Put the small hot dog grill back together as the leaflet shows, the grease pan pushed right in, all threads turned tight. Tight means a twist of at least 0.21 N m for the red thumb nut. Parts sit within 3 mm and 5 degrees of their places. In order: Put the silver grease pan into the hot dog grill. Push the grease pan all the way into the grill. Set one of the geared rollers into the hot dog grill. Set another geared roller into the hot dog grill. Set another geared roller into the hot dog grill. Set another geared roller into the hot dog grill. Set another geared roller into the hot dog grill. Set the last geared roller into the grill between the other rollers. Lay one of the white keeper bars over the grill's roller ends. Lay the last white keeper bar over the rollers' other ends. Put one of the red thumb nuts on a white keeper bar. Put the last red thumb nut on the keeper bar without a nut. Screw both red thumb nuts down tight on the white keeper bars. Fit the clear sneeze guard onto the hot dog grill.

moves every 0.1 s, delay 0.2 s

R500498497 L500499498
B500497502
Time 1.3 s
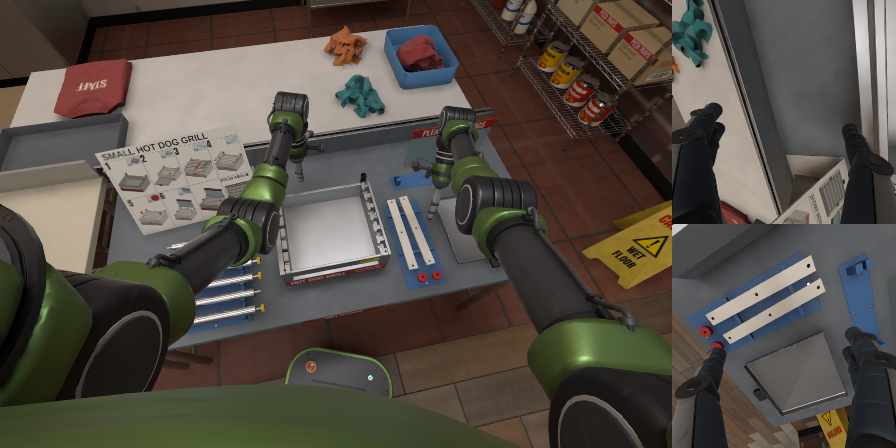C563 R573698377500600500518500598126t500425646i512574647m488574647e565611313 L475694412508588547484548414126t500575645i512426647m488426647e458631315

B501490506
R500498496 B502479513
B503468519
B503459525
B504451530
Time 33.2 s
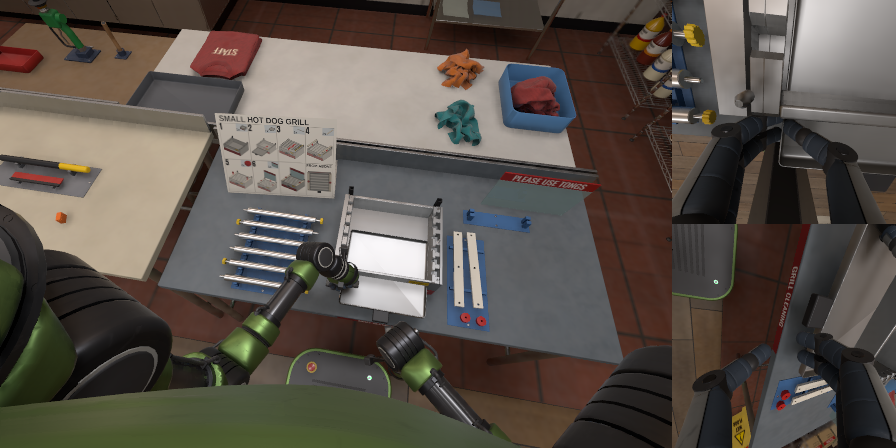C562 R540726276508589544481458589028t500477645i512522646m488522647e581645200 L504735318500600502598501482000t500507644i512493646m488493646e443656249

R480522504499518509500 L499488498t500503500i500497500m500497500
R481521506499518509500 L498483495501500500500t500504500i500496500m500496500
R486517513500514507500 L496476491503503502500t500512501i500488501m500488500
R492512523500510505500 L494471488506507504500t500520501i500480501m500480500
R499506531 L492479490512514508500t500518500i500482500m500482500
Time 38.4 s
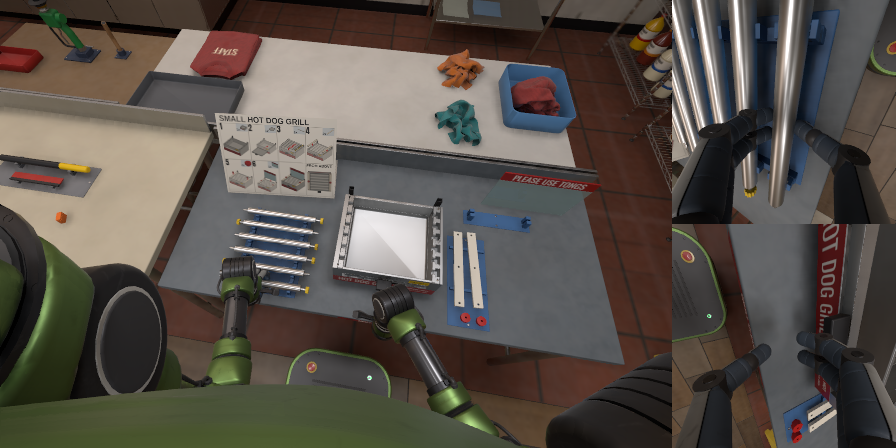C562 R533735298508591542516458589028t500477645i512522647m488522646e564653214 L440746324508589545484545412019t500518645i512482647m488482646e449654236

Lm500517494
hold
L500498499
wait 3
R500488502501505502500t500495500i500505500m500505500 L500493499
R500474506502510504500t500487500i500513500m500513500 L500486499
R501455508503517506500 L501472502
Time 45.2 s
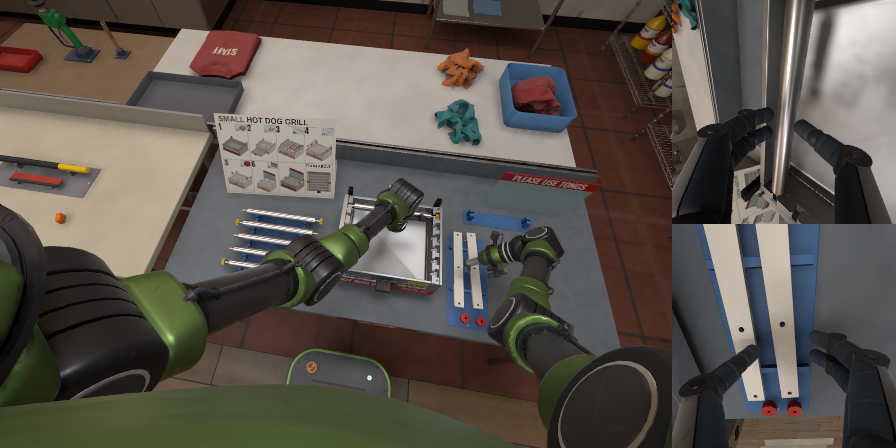C562 R616740330500600500599500487053t500464645i512535647m488535647e584644269 L547718374511578562487563423023t500520645i512480647m488480646e485637294

R499499499 L461433499502500500500t500508500
L446443502503500500500
L431460503503500500500
L421476504
L415491502503499501500
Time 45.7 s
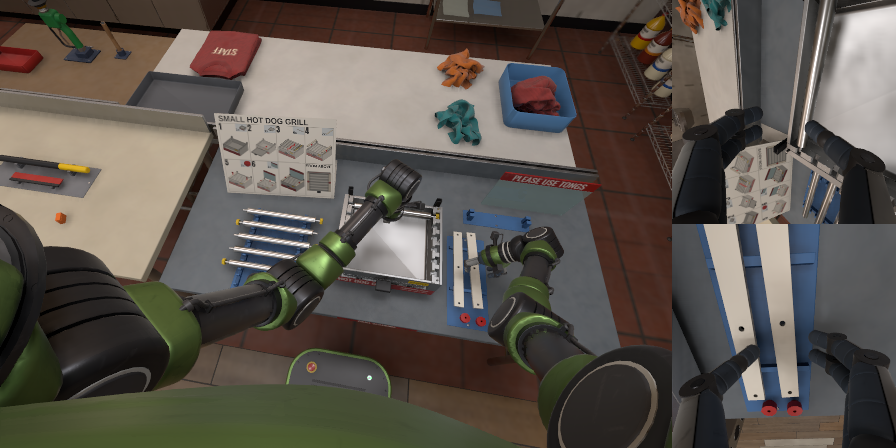C562 R616740330500600500599500487053t500464645i512535647m488535647e584644269 L540696372512577563486564424046t500532645i512469647m488469647e475645286

L414501499
L415506493
L416506487502499502500
L417505480
L418503474503500502500
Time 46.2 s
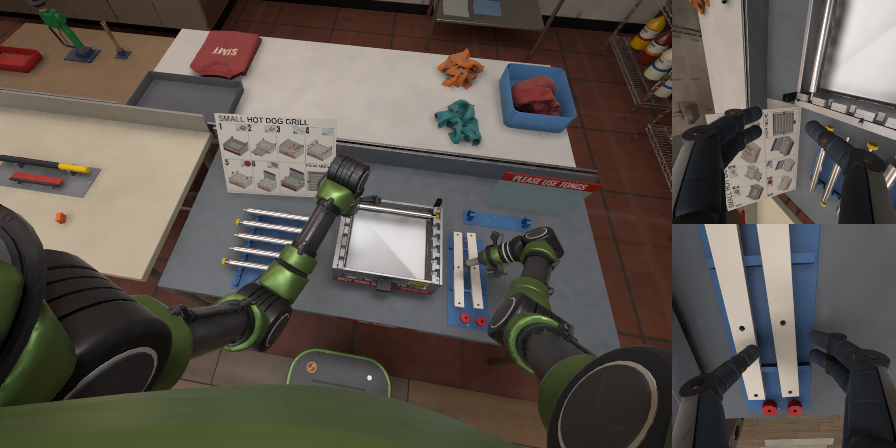C562 R617740330500600500599500487053t500464645i512535647m488535647e584644269 L508690373512575565486566427047t500533645i512468647m488468647e460652276

L420500468503500502500
L422498463
L425495457502499503500
L429493452501499503500
L434493447500499504500
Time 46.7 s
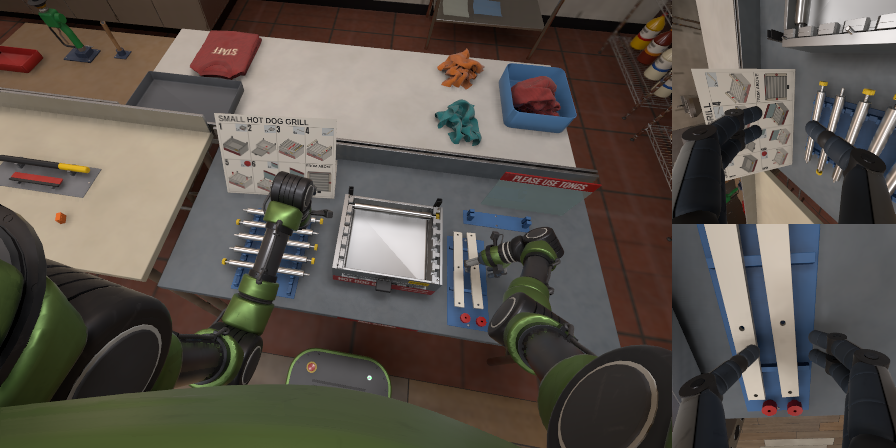C562 R617740330500600500599500487053t500464645i512535647m488535647e585644269 L477691364510573568485568429047t500533645i512468647m488468647e448656258

L439497443499499504500
L446514447496499503500
L454534454493499502500
L465555469491499501500
L476569481489499501500
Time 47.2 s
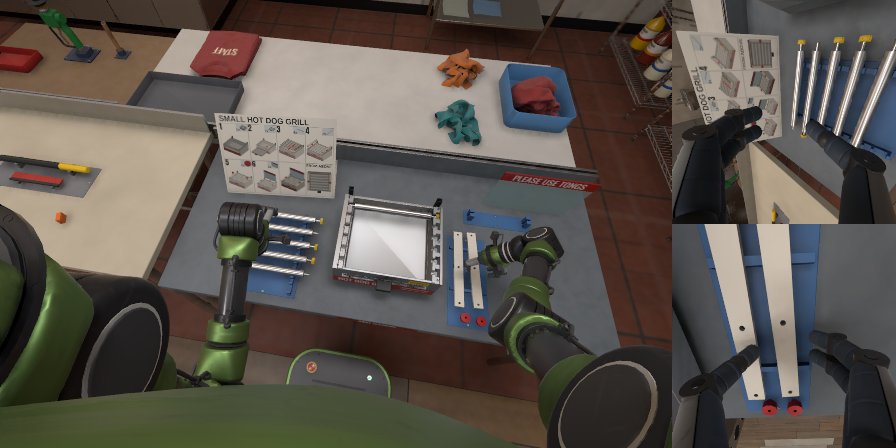C562 R617740331500600500599500487053t500464645i512535647m488535647e585644270 L451690346507574567483567428047t500533645i512468647m488468647e445654236

L484578489488500500500
L489581490487500499500
L492579488487500498500
L494573485488499498500
L496560485490499499500
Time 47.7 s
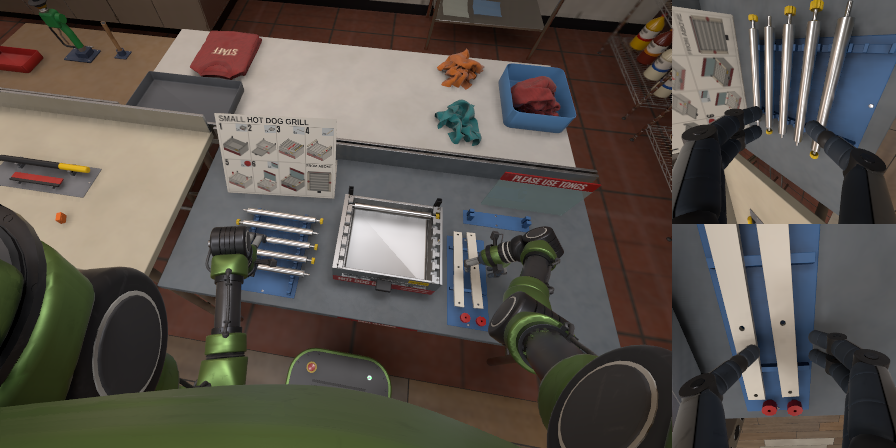C562 R617740331500600500599500487053t500464645i512535647m488535647e585644270 L441715337507582557483557420047t500533645i512468647m488468647e448654234

L497544487492499499500
L499527491
hold
hold
hold
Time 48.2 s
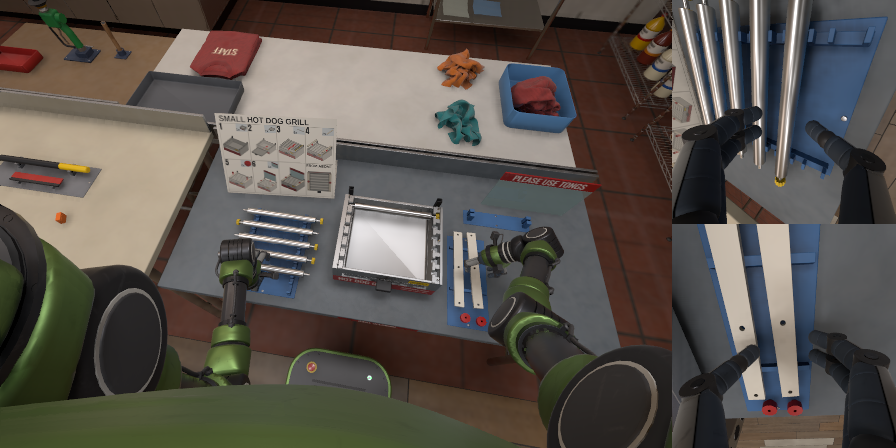C562 R617740331500600500599500487053t500464645i512535647m488535647e585644270 L440737333508589546484546413047t500533645i512468647m488468647e448655240

L499500499
hold
L499500500t500496500i500504500m500504500
L501503502i500505500m500505500
L502508504t500495500i500505500m500505500
L503513507t500495500i500505500m500505500
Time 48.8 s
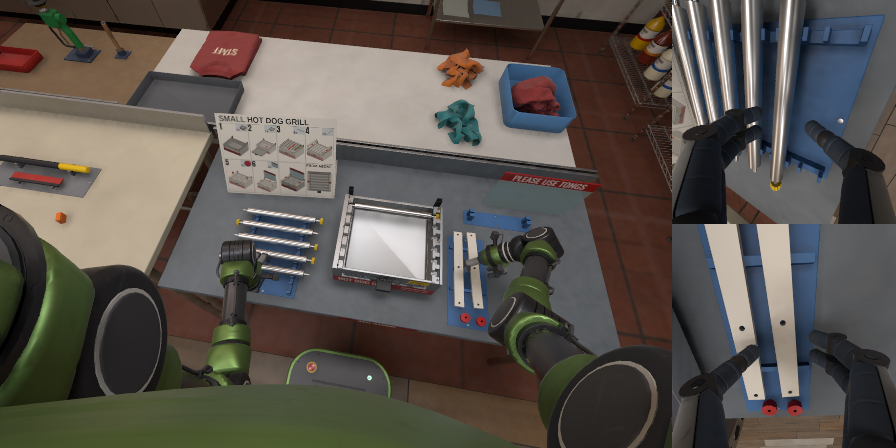C562 R617740331500600500599500487053t500464645i512535647m488535647e585644270 L440739332508589545485546412044t500531645i512470647m488470647e448655241

L503516509t500495500i500505500m500505500
L502516509t500496500i500505500m500505500
L501515507t500496500i500505500m500505500
L500510505t500496500i500505500m500505500
Lt500496500i500505500m500505500
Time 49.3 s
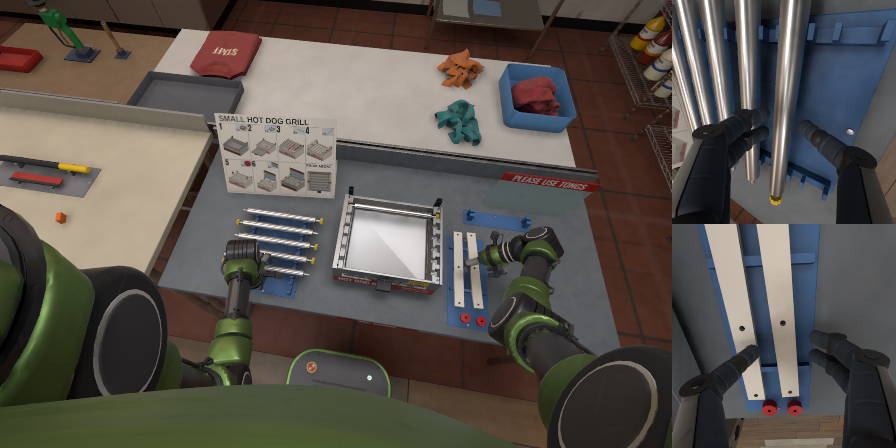C562 R617740331500600500599500487053t500464645i512535647m488535647e585644270 L441744335508589545484546412029t500524645i512477647m488477647e447655244

Lt500496500i500505500m500505500
Lt500501500i500501500m500501500
Lt500493498i500506498m500506498
Lt500484493i500513495m500512495
Lt500478490i500517493m500517493
hold
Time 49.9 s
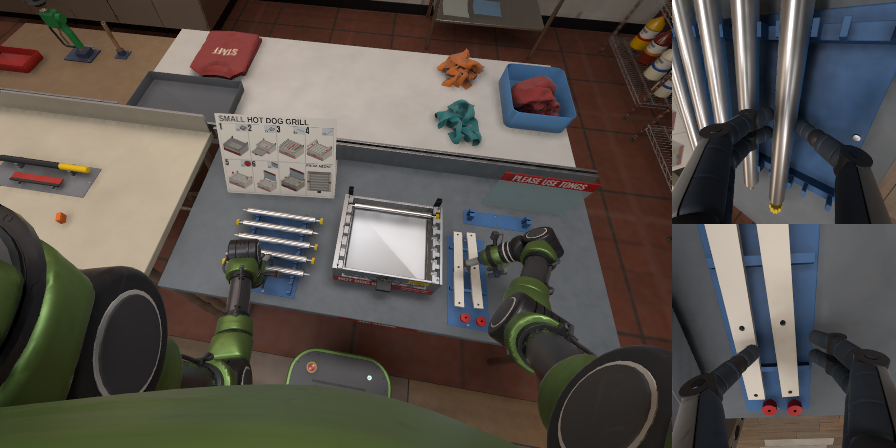C562 R617740331500600500599500487053t500464645i512535647m488535647e585644270 L441746336508589545484546412022t500521645i512481647m488481647e447656247

Li500517493
hold
L500498499t500481492
L500493499
L500486499
L502473499500502500500
L507461498500506499500
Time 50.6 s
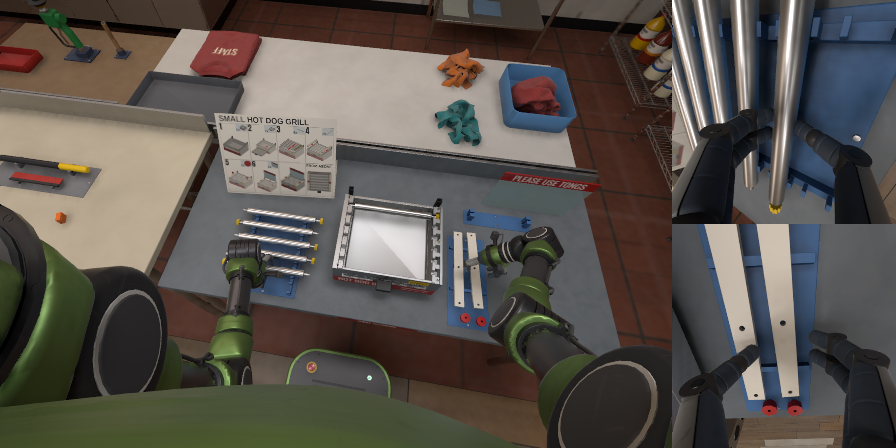C562 R617740331500600500599500487053t500464645i512535647m488535647e585644269 L441746336508589545485546412019t500518644i512482646m488482646e447656246

L521451495501516497500
L535447492503527495500
L546446486504536494500
L551447481504541493500
L551447474504544493500
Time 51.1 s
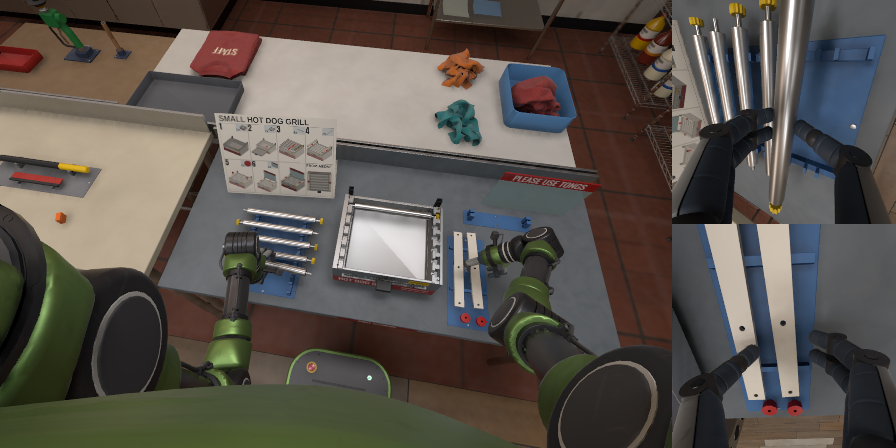C562 R617740330500600500599500487053t500464645i512535647m488535647e585644269 L446732335515588544475547415019t500518644i512482646m488482646e447655241

L550448470503545494500
L548452467503546494500
L547458468503546495500
L548468474502547494500
L550479482502547494500
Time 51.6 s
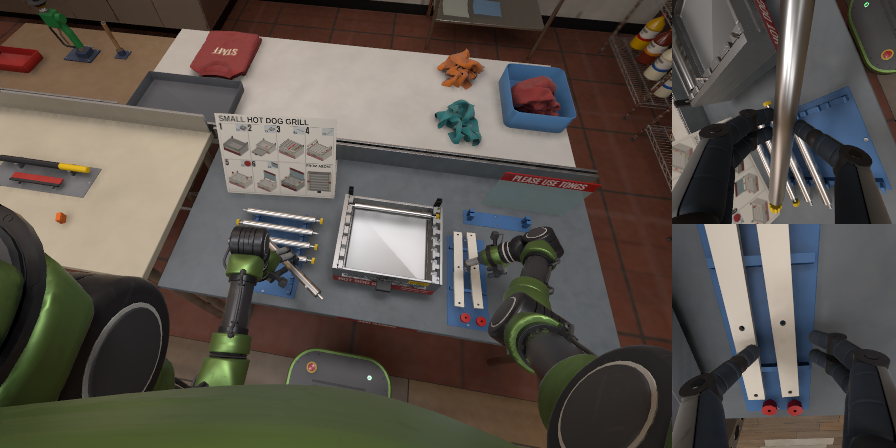C562 R617740331500600500599500487053t500464645i512535647m488535647e585644270 L466712326544584531438553443019t500518644i512482646m488482646e444653233

L552489489501547494500
L553496492500547495500
L553499492499547496500
L553499491499547497500
L552498488500547497500
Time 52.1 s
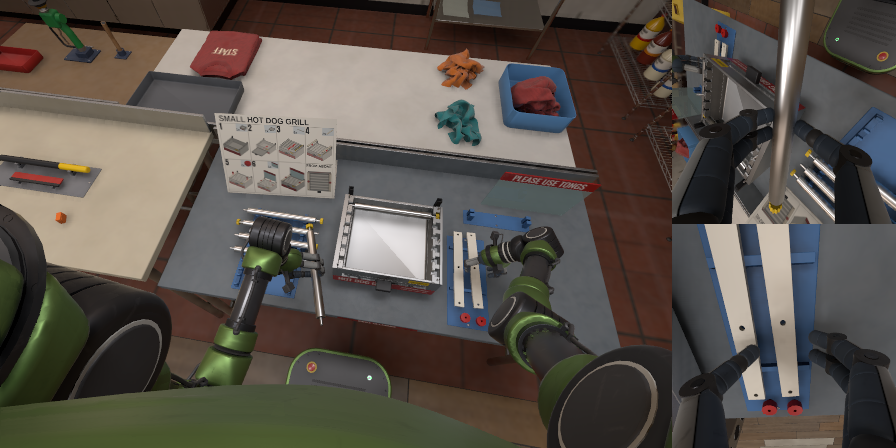C562 R617740331500600500599500487053t500464645i512535647m488535647e585644270 L486704318560580500420559489019t500518644i512482646m488482646e441654238

L551497487500547497500
L549498489500547497500
L548501495500547497500
L548505506500547497500
L547509516500547496500
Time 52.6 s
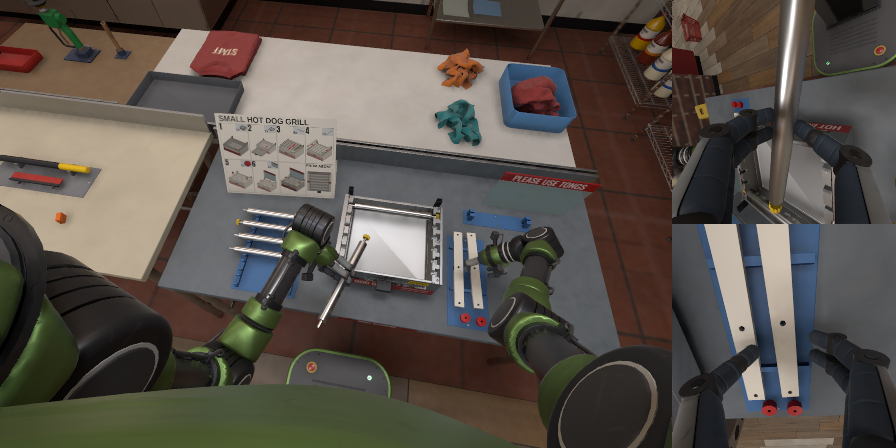C562 R617740331500600500599500487053t500464645i512535647m488535647e585644269 L506704313550578463431562537019t500518644i512482646m488482646e446656253

L547510525501547496500
L546509530501547496500
L546505533502547496500
L544503533502546497500
L540507530502542497500
